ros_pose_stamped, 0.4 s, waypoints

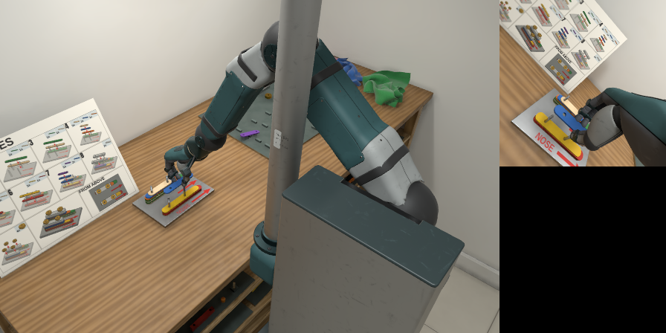R 51 593 96, 4 2 -100, -5 100 2, 15, tips 15 32 124, 24 61 125, 7 61 125. Base. Camera -534 -150 924, 59 49 -64, 66 -75 3
pose: {position: {x: 0.0506, y: 0.5932, z: 0.0965}, orientation: {x: -0.023, y: 0.999, z: 0.012, w: 0.021}}
gripper: {position: 0.0145}
thumb: {thumb_x: 0.0152, thumb_y: 0.0316, thumb_z: 0.1238}
index: {index_x: 0.0236, index_y: 0.0613, index_z: 0.1253}
middle: {middle_x: 0.0067, middle_y: 0.0610, middle_z: 0.1252}
base: {forward: 0.0000, left: 0.0000, turn_left: 0.000}

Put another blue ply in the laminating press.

pose: {position: {x: 0.0412, y: 0.5928, z: 0.0839}, orientation: {x: -0.023, y: 0.999, z: 0.018, w: 0.013}}
gripper: {position: 0.0001}
thumb: {thumb_x: 0.0172, thumb_y: 0.0512, thumb_z: 0.1175}
index: {index_x: 0.0226, index_y: 0.0523, index_z: 0.1224}
middle: {middle_x: 0.0060, middle_y: 0.0518, middle_z: 0.1212}
base: {forward: 0.0001, left: 0.0000, turn_left: 0.000}
